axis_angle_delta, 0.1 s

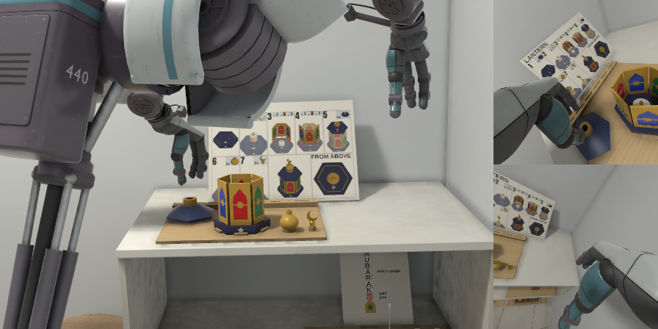R 664 -258 329, 0 0 -100, 100 0 0, 119, tips 21 -14 152, 30 130 154, 6 130 154. L 712 314 126, 3 -1 -100, -100 2 -3, 44, tips 21 -26 153, 30 -90 155, 5 -91 154. Base. Camera -665 -644 513, 85 49 -21, 49 -87 -4

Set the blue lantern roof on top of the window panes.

right position: 0.0 0.0 -0.1; rotation: -0.09 1.00 0.00 0.1; thumb: 0.0 0.0 0.0; index: 0.0 0.0 0.0; middle: 0.0 0.0 0.0
left position: -0.1 0.1 -2.7; rotation: -0.22 -0.22 -0.95 0.5; gripper: 4.4; thumb: 0.0 0.0 0.0
base: 0.0 0.0 0.0
